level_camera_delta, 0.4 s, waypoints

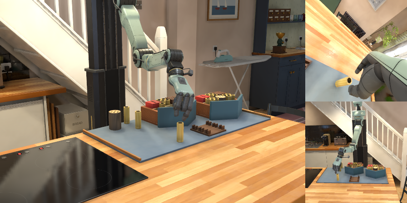R 116 434 1464, -19 98 -8, 42 0 -91, 26, tips 19 25 149, 19 88 150, 8 52 89, -13 48 80. Base. Camera 1494, 0 25 97, 100 0 0

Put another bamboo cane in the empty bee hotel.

R501526500500500500493t500504500i500495500m500500501r500500500 B500500500
